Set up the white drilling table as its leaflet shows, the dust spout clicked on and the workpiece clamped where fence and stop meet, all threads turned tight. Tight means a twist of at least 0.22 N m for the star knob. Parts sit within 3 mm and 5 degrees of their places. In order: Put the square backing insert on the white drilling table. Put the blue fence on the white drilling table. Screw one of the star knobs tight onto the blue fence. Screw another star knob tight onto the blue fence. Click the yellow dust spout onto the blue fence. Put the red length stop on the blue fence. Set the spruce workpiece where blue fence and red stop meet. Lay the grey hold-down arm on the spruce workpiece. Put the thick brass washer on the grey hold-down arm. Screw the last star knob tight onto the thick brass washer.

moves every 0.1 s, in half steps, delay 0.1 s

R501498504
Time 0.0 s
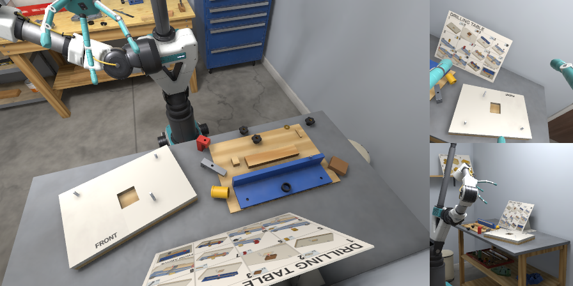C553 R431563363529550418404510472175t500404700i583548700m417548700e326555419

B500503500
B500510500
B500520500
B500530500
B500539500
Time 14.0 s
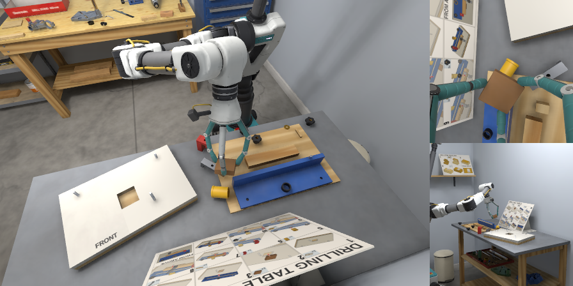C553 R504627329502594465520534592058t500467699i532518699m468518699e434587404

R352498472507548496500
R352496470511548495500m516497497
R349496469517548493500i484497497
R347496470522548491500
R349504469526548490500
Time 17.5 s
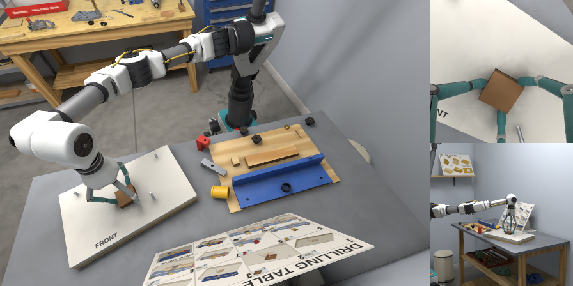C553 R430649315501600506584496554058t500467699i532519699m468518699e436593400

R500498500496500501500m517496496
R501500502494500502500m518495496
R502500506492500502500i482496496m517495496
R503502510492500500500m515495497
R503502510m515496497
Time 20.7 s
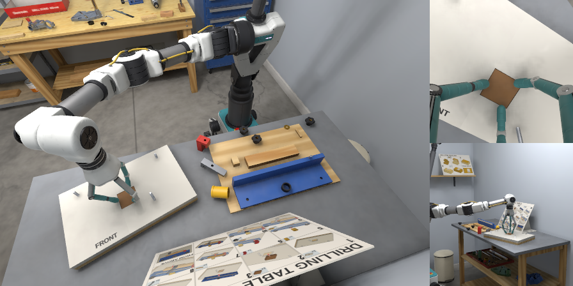C553 R430649316500600500584500555043t500472699i525514699m476514699e431594404

Rt500505499i493496498m508496498
Rt500504500i497498500m504498500
Rt500503501
Rt500499501
Rt500505499i493496498m507496498
Rt500503499i498499499m502499499
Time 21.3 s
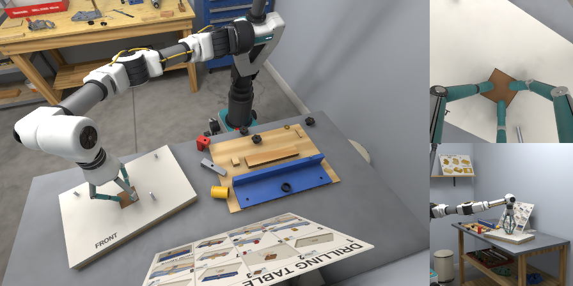C553 R430649316500600500584500555029t500478700i519510699m483510699e431594404

R501500504t500501500i501501501m498501501
R501504504t500498501
R501508504
R503510503
R503512503
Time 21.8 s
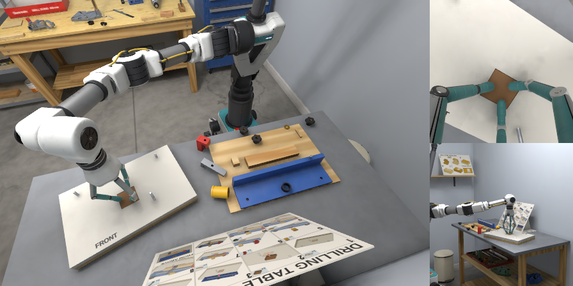C553 R430650316500600500584500555027t500480700i518510700m483510700e431595404

R503512503
hold
R501498502
hold
R501498504m499501500
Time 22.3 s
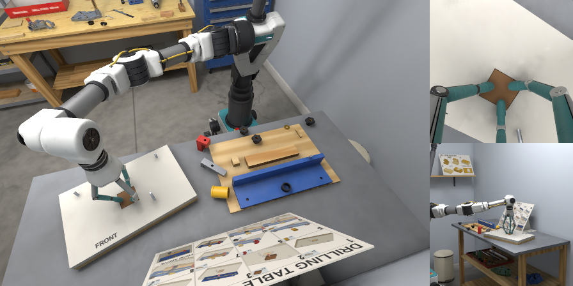C553 R430651316500600500584500555027t500480699i518510699m483510699e431595404

Ri500501500m498501500
hold
R501498504m498501501
R501496504t500497500i502502500m497502501
R506488505498500501500t500490500i508505500m491505501
R514476506496498501500t500485500i512507500m484509500
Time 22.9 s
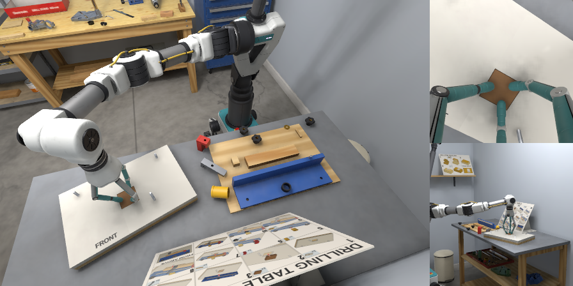C553 R430651316500600500584500555029t500479699i518511699m482510699e431595404

R532454509490488503500t500485500i514508500m482510500
R551436512483478507500t500485500i514508500m486508499
R571424515476464511500t500485500i514508500m489507500
R589422518473452516500t500484500i515508500m489507500
R601432518472444519500t500484500i515508500m487508500
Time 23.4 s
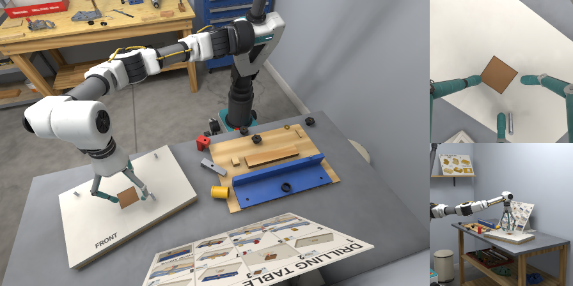C553 R438641316496599489575510565084t500451700i541524700m458523699e426594410

R610446520473438520500t500484500i515508500m483513500
R618466520475436520500t500484500i515508500m485509500
R625482520478434519500t500484500i515509500m486508500
R633492520484430517500t500484500i514509500m487508500e504498493
R639496518490428517500t500487500i511507500m489506500e515490481
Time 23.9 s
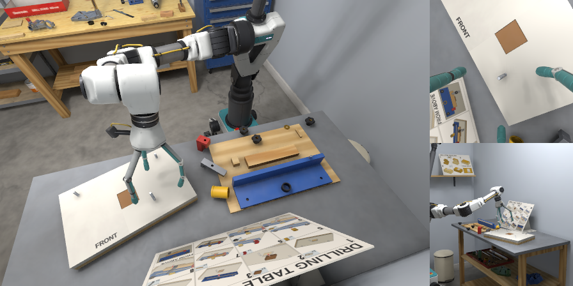C553 R459632318491595470541531585135t500426700i564537700m436537700e424595413

R645496518497426518500e526484469
R649498517501426516500t500498500e538476458
R651498516503424516500
R649496517503424516500
R646496516501426516500
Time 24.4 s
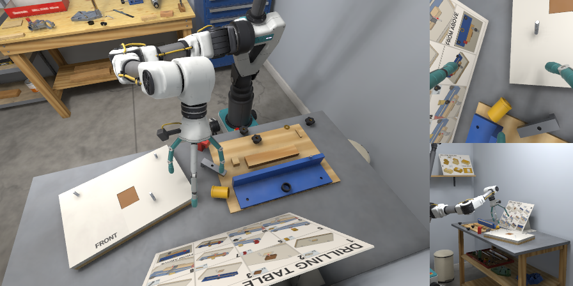C553 R489632320497593463488536592160t500413700i575544700m425543700e430591406

R644498514501426516500
R644498514507428517500
R641496513511428516500e587472441
R638496510519430515500
R634496509523430516500
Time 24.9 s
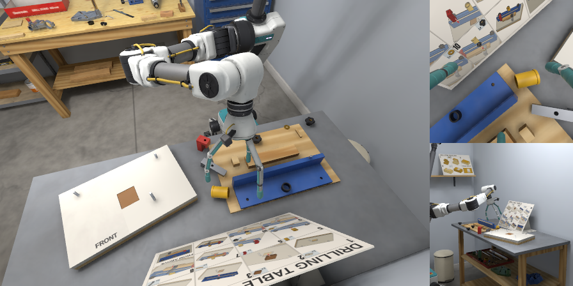C553 R523632323504595468435527571160t500414700i575544700m425543700e449584392

R631498507528432517500
R629504508530434516500
R621514506529440514500
R608524506526450511500
R581528507521464508500
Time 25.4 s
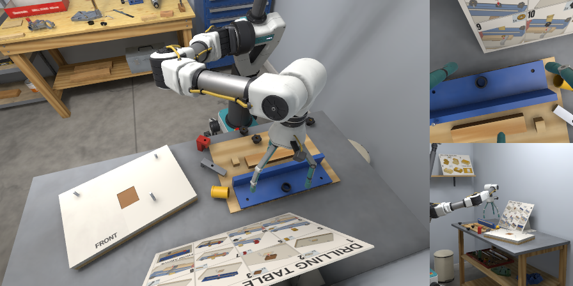C553 R549634326503600491407506536160t500414700i575544700m425543700e477581380

R556524505514476506500
R530516504509488504500
hold
hold
R501498504
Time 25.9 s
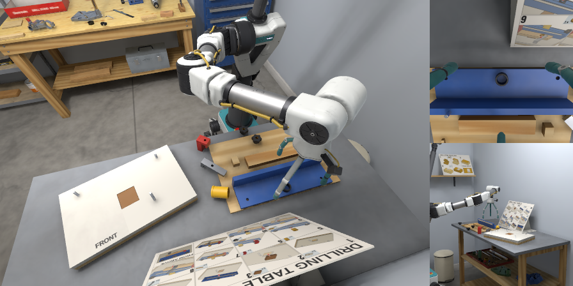C553 R558638327500600501403500523160t500414700i575544700m425543700e487583378

hold
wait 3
R498498501
hold
hold
hold
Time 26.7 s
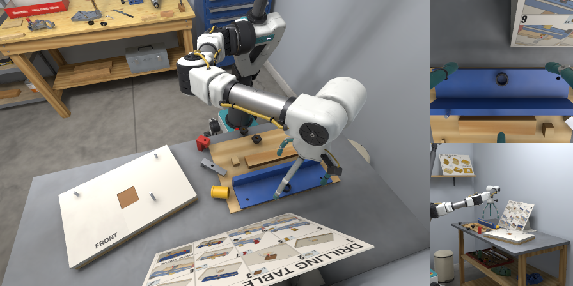C553 R558638326500600500403500523160t500414700i575544700m425543700e487583378

hold
R501502504
R501508504
R501520502
R501530502
R501542502
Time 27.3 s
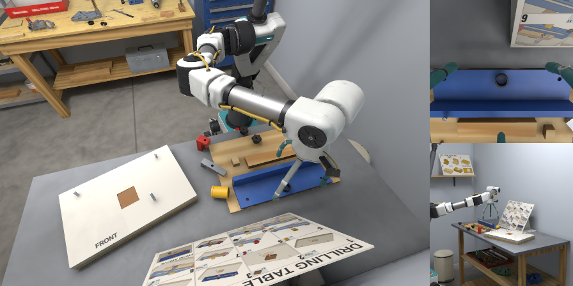C553 R558641326500600500403500523160t500414700i575544700m425543700e486584378

R501548504
R503552503
R501550504
R501542502
R501534502
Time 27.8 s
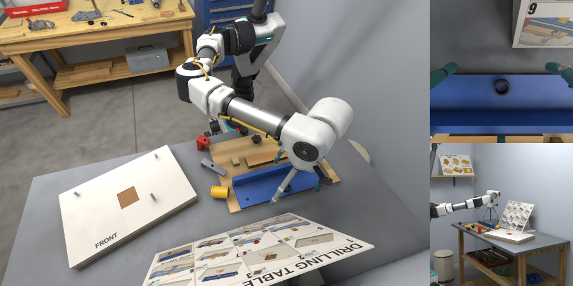C553 R558652326500600500403500523160t500414700i575544700m425543700e485589377

R501522502
R501512504
hold
hold
R501498502
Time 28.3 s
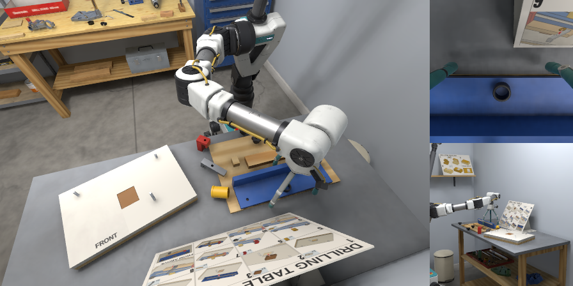C553 R558655326500600500403500523160t500414700i575544700m425543700e484591377

Rt500502500i498499500m502499500
Rt500504500i497498500m504498500
Rt500504500i497498500
Rt500504500i497498500m503498500
Rt500504500i497498500m503498500
Rt500504500i497498500m503498500
Rt500504500i497498500m504498500
Rt500504500i497498500m504498500
Rt500504500i497498500m504498500
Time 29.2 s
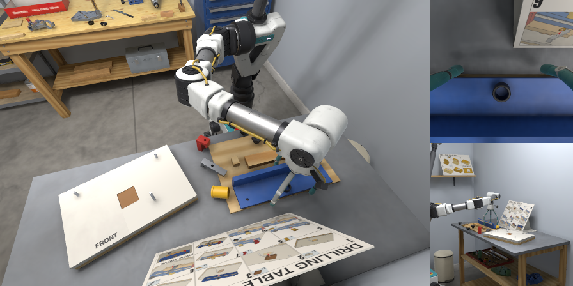C553 R558655326500600500403500523137t500426700i566538700m435537700e485591377

Rt500504500i497498500m504498500
Rt500504500i496498500m504498500
Rt500504500i496498500m499500500
Rt500504500i496498500
Rt500504500i496498500
Rt500504500i496498500
Rt500504500i496498500
Rt500504500i496498500
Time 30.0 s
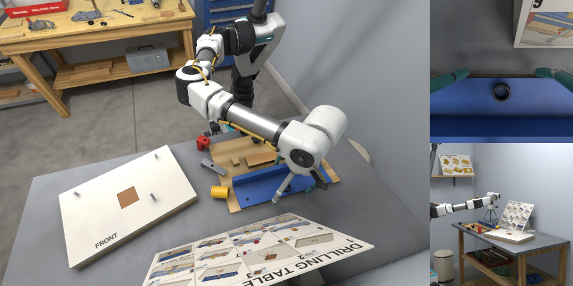C553 R558655326500600500403500523124t500436700i557533700m435537700e485591377

Rt500504500i496498500
Rt500504500i496497500
Rt500504500i496497500
Rt500504500i496497500
Rt500504500i496498500
Rt500504500i496498500
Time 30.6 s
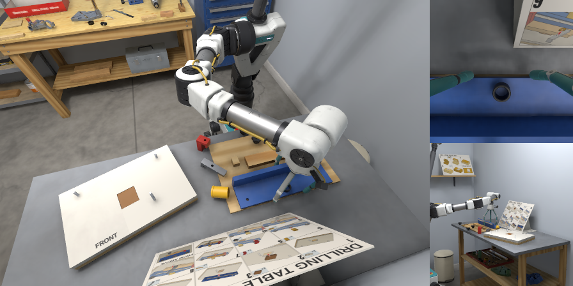C553 R558655326500600500403500523114t500443700i550529700m435537700e485591377

Rt500504500i496498500
Rt500505500i496498500
Rt500505500i496498500
Rt500505500i496498500
Rt500505500i496497500
Rt500505500i496497500
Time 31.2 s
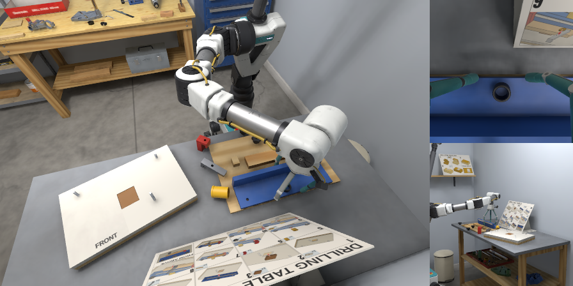C553 R558655326500600500403500523102t500452700i543525700m435537700e485591377

Rt500505500i496497500
Rt500505500i496498500
Rt500505500i495498500
Rt500505500i495498500
Rt500505500i496497500
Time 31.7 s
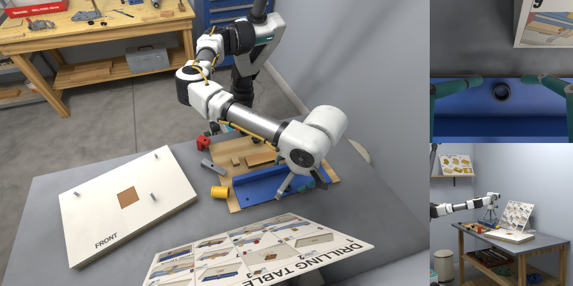C553 R558655326500600500403500523091t500461700i536521700m435537700e485591377

Rt500505500i496497500
Rt500506500i496497500
Rt500506500i495498500
Rt500506500i495498500
Rt500506500i495497500
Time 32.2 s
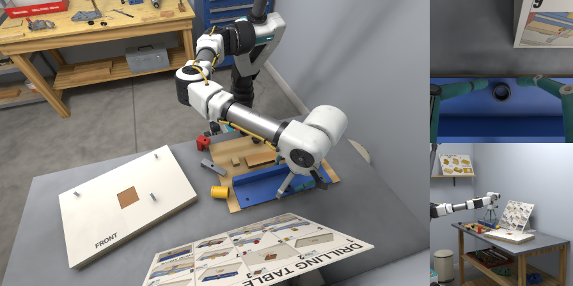C553 R558655326500600500403500523080t500470700i529517700m435537700e485591377

Rt500506500i495497500
Rt500506500i495497500
Rt500506500i495497500
Rt500506500i495497500
Rt500506500i495497500
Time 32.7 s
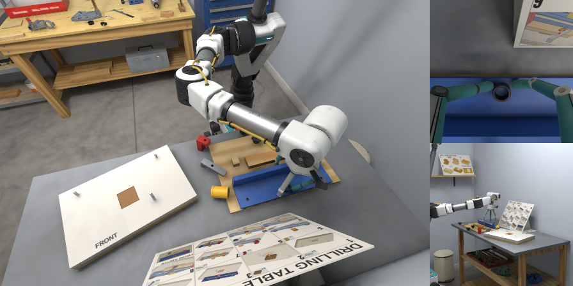C553 R558655326500600500403500523068t500479700i522513700m435537700e485591377

Rt500501500i495497500
Ri495497500
Rt500507498i494497498m506497501
Rt500518494i482490493m521488502
R501498504t500528489i471483486m535480500
Rt500530488i467480484m539477499
Rt500528489m539476498
Rt500527490i466481484
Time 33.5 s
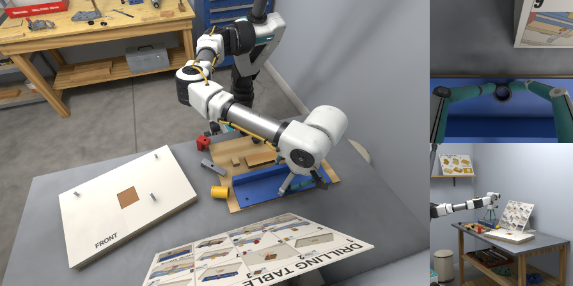C553 R558655326500600501403500523059t500484699i517509699m437537700e485591377

Ri465482484
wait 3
R501492502i465483484m537476499
R497480503
R492464502498504499500e499482502
R479444506498508499500
R467428508500514500500t500525490i465481483m541480498
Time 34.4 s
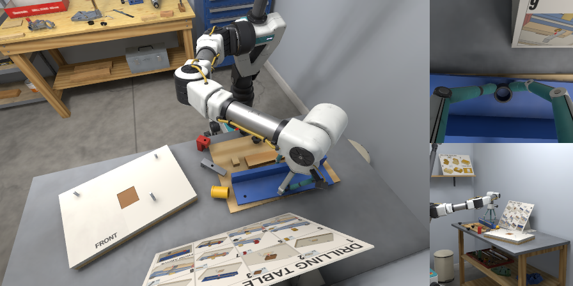C553 R556652326500600500403500525059t500485698i516511699m435534700e483589378

R452424508502524499500m542482498
R443430506502532501500
R440436507502538499500
R440440507501542502500t500524491i466481483m540479498
R440442507501544502500
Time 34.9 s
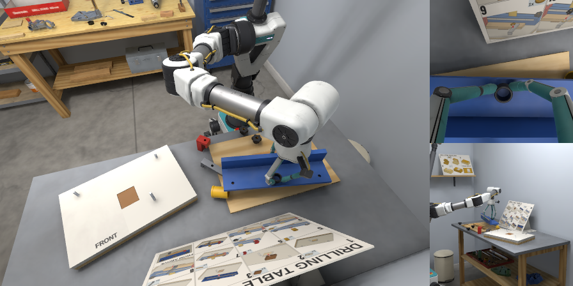C553 R545638327501600500411501545059t500486698i517510699m437536700e475583381

R442444507502544501500
R442448509502544499500
R440452507502544499500
R438462508500544500500
R433472507502544501500t500523491i464481483m540480498
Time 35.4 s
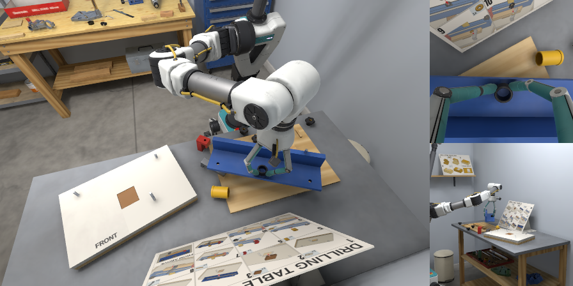C553 R532629328501600500430501571059t500486698i517510699m437536700e466580384

R429482508502544501500
R426488509502544501500
R424492510502544501500
R425494507502544499500e448506528
R425494507502544499500t500523492i464482483
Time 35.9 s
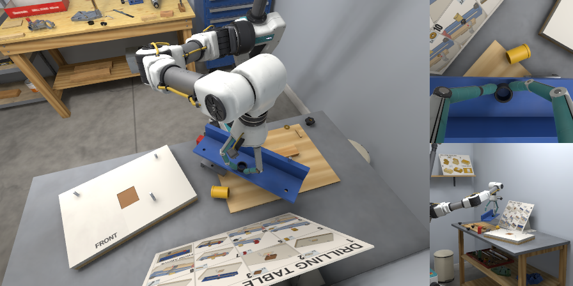C553 R517628329500600500456500590059t500486698i517510699m437537700e456581389

R425494507500544500500
R426494509500544500500
R426494509500544500500
R426494509502544499500
R424494510502544499500
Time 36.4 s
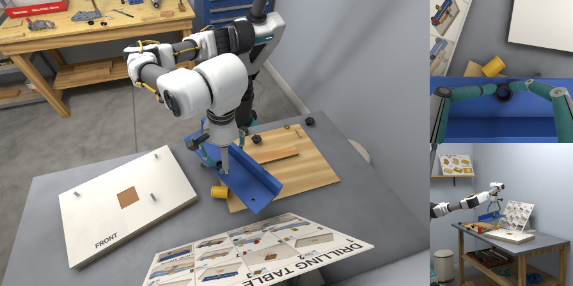C553 R501628330500600500487500599059t500486698i517510699m437537700e445583395

R423494508502544499500
R423494508500544500500
R423492508500544500500t500522492i464483483
R426492509500544500500
R425494507502544499500
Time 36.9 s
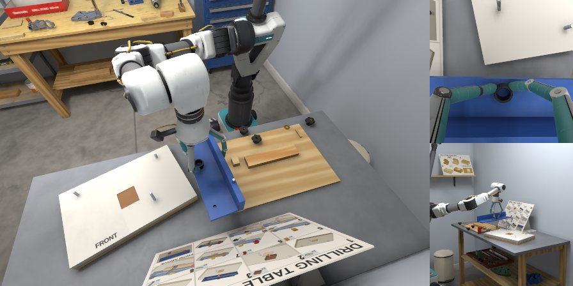C553 R484628331500600500519500598059t500485698i517510699m437537700e437586401

R425494507502544499500
R425494507500544500500
R424494510500544500500
R426492509499544498500
R424492510499544498500t500522493i463484483m539480498
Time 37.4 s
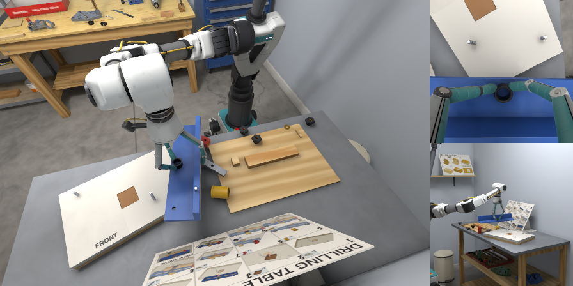C553 R468628332500600500549500587059t500485698i517510699m437537700e431588406

R423494508500544500500
R424494510500544500500
R425494507500544500500
R426492509499544498500
R426492509500544500500
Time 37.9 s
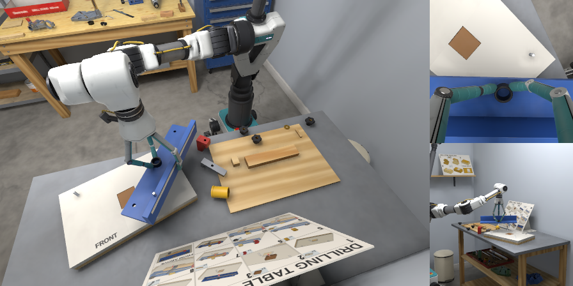C553 R452628332501600500574500567059t500486699i517511699m437537700e426591411

R424492510500544500500e487502518
R423494508500546500500
R423494508499546498500
R426498509500544500500
R429502508500544500500
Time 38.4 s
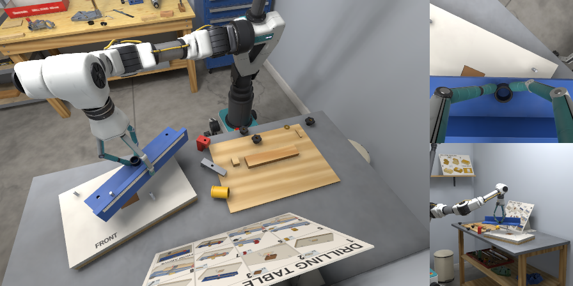C553 R437628333501600500590499543059t500486699i517511699m437537700e423592414

R431512508500544500500
R434520509498542501500
R438532508498538501500
R443536506498532501500
R454532507498524499500
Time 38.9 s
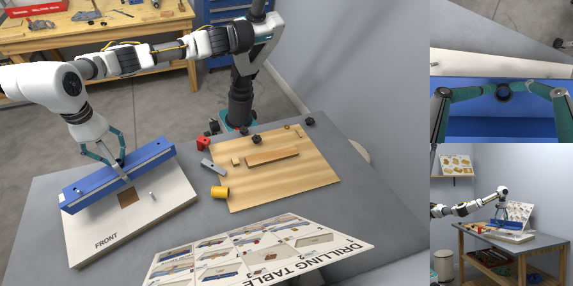C553 R423633334501600500599499514059t500486699i517511699m437537700e421594417

R466522506498514499500
R481510506t500521493i463485483m539481498
hold
hold
hold
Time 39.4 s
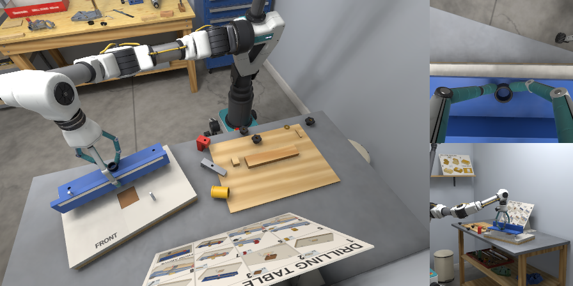C553 R417638335501600500600499506059t500486699i517511699m437537700e419597419

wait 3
R504492505
hold
Rt500520493m540482498
R503492503
hold
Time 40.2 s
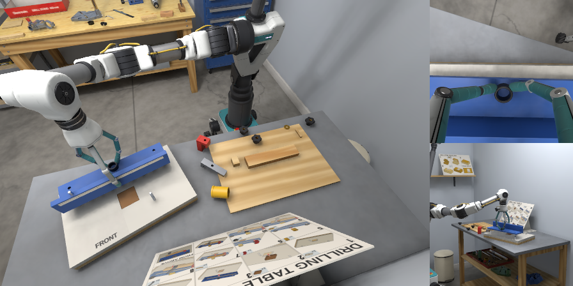C553 R417638335501600500600499506059t500486699i517511699m437538700e419597420

hold
R501494504
R501498504
R499500504
R499502504
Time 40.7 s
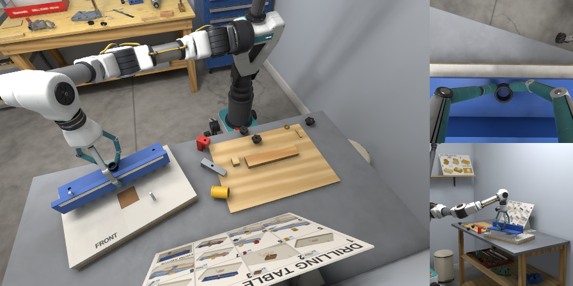C553 R417638335501600500600499506059t500486699i517511699m437538700e419597420

R501502504499498498500i462485482m538480498
R501500504
R501498504
hold
hold
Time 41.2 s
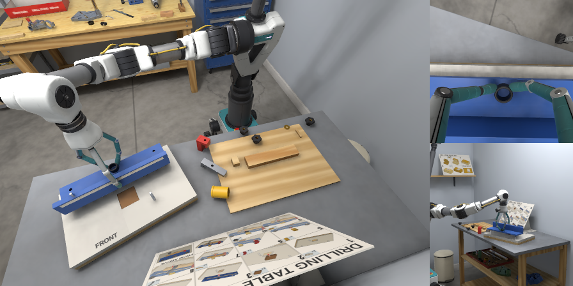C553 R416640335501600500600499507059t500486699i517511699m437538700e419597420

hold
R502494506498500501500
R502494506498498501500
hold
R501494504500498500500
hold
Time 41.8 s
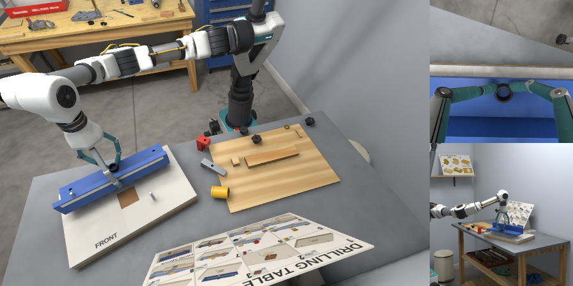C553 R416640335501600500600499508059t500486699i517511699m437538700e418597420

hold
R504492505498500501500
R504492505
hold
hold
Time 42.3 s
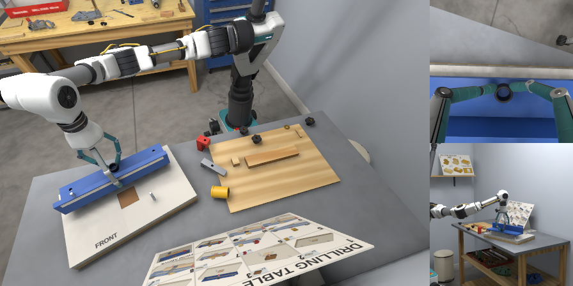C553 R416640335500600500600500508059t500486699i517511699m437538700e418597420

R503496503
R502500501499500498500
R501504502
R501506502
R501506504
R502508506
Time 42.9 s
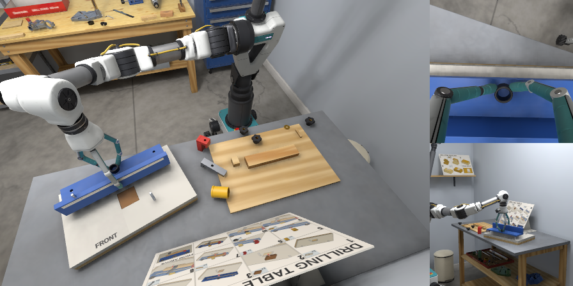C553 R416641335501600501600499508059t500486699i517511699m437538700e418598420

R504508505t500519494m539482498
R503508503
R503508503
R501508504
R501508504
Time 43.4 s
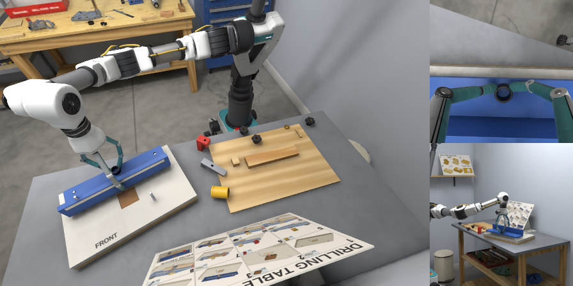C553 R416645335501600501600499508059t500486699i517511699m437538700e418599421

R501508504
R503508503
R503508503
R501506504
R501504504
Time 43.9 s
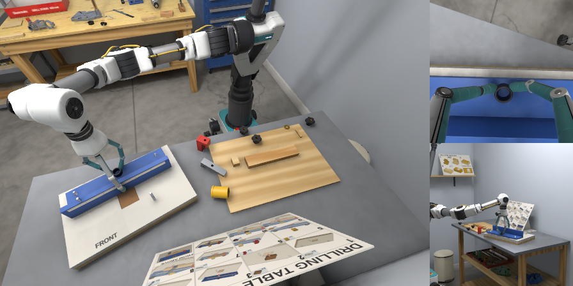C553 R416647335501600501600499508059t500486699i517511699m437538700e417600421

R501502504
hold
R501494504
hold
hold
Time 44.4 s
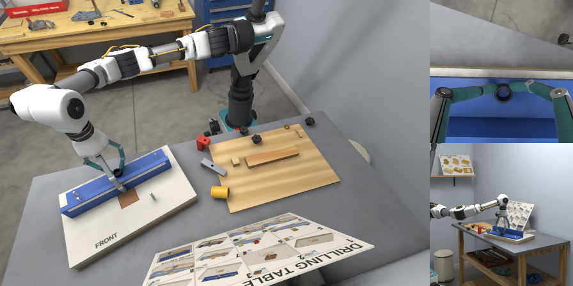C553 R416648335501600500600499508059t500486699i517511699m437538699e417600422

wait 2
Ri462486482m539481498
R503496503t500511497i478492492m522490501
Rt500501500i498499500m502499501
Rt500499500i501500500m499500500
Rt500499500i501501500m499501500
Rt500499500i501501500m499501500
Rt500498499i501501499m498501500
Rt500488499i510505499m494503500
Rt500477500i519510500m490505500
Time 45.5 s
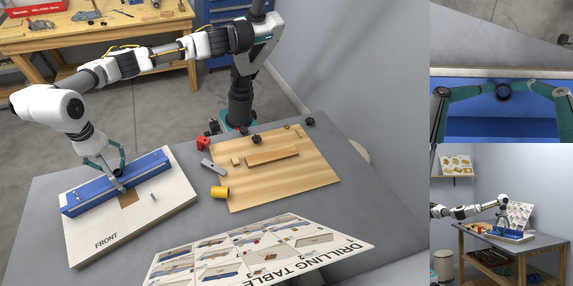C553 R416648335501600500600499508067t500481699i520513699m433540699e417600422

Rt500470500i522512500m487507500
Rt500473500i520511500m489506500
Rt500479500i517509500
Rt500483500i516508500
Rt500484500i515508500
